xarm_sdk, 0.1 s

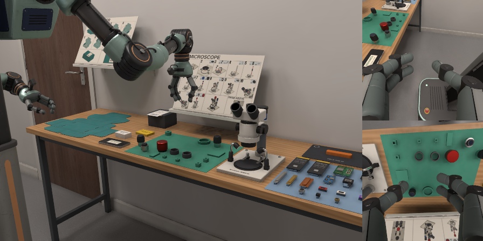R 461 -433 251, 1 0 -100, 12 99 0, 45, tips 0 -32 146, 12 31 146, -12 31 147. L 218 92 205, 0 -88 -47, -100 0 0, 30, tips 0 24 145, 12 -23 146, -12 -23 146. Base. Camera -714 -1093 532, 83 48 -27, 49 -87 -3
right.set_servo_cartesian([460.7, -433.2, 250.5, -179.9, 0.8, 173.1])
right.set_gripper_position(306)
right.move_thumb(0.0, -31.9, 145.5)
right.move_index(11.5, 30.5, 146.4)
right.move_middle(-11.5, 30.6, 146.7)
left.set_servo_cartesian([218.0, 91.5, 205.4, -179.7, -62.1, -90.5])
left.set_gripper_position(200)
left.move_thumb(0.0, 24.0, 145.2)
left.move_index(11.5, -22.9, 146.5)
left.move_middle(-11.5, -22.7, 146.4)
base.move(0.0, 0.0, 0.0)

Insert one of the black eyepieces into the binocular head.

right.set_servo_cartesian([464.6, -388.1, 223.3, -180.0, 0.8, 173.1])
right.move_thumb(0.0, -31.8, 145.1)
right.move_index(11.5, 30.9, 146.5)
right.move_middle(-11.5, 31.3, 146.3)
left.set_servo_cartesian([218.0, 91.6, 205.5, -179.7, -62.2, -90.5])
left.set_gripper_position(205)
left.move_thumb(0.0, 23.7, 145.1)
left.move_index(11.5, -22.6, 146.5)
left.move_middle(-11.5, -23.3, 147.2)
